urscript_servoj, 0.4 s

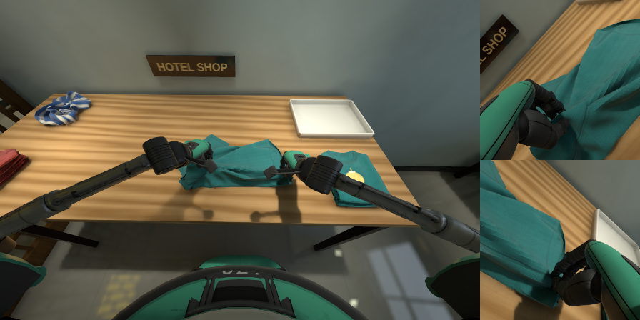R joints 27 56 -52 134 13 -77 67, 405 -154 858, 7 0 -100, 100 -1 7, 0, tips 17 48 121, 23 59 126, 4 55 124, -13 52 122, -28 53 109. L joints 36 54 -55 128 25 -67 50, 435 117 872, 8 -3 -100, -95 29 -8, 0, tips 17 -45 121, 21 -61 126, 4 -59 125, -13 -55 122, -27 -57 110. Torso joints 277. Base. Head 0 48. Camera 116 0 1323, 60 0 -80, 0 -100 0
servoj([0.4665, 0.9856, -0.8998, 2.3391, 0.2354, -1.3419, 1.1628]) # right
rq_move(255) # right
set_thumb([0.017, 0.048, 0.121]) # right
set_index([0.023, 0.059, 0.126]) # right
set_middle([0.004, 0.055, 0.124]) # right
set_ring([-0.013, 0.052, 0.122]) # right
set_little([-0.028, 0.053, 0.109]) # right
servoj([0.6316, 0.9474, -0.9567, 2.2365, 0.4378, -1.1615, 0.8735]) # left
rq_move(255) # left
set_thumb([0.017, -0.045, 0.121]) # left
set_index([0.021, -0.061, 0.126]) # left
set_middle([0.004, -0.059, 0.125]) # left
set_ring([-0.013, -0.055, 0.122]) # left
set_little([-0.027, -0.057, 0.110]) # left
set_torso([0.277])
set_base([0.000, 0.000, 0.0000])
set_head([0.0005, 0.8388])

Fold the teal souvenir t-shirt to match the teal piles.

servoj([0.4647, 0.9873, -0.8999, 2.3426, 0.2311, -1.3429, 1.1645]) # right
set_thumb([0.018, 0.066, 0.112]) # right
set_index([0.020, 0.043, 0.120]) # right
set_middle([0.005, 0.050, 0.122]) # right
set_ring([-0.013, 0.053, 0.122]) # right
set_little([-0.027, 0.054, 0.109]) # right
servoj([0.6321, 0.9477, -0.9546, 2.2411, 0.4387, -1.1678, 0.8776]) # left
set_thumb([0.019, -0.064, 0.112]) # left
set_index([0.020, -0.043, 0.120]) # left
set_middle([0.004, -0.052, 0.122]) # left
set_ring([-0.013, -0.053, 0.122]) # left
set_little([-0.028, -0.055, 0.110]) # left
set_base([0.000, 0.000, 0.0001])
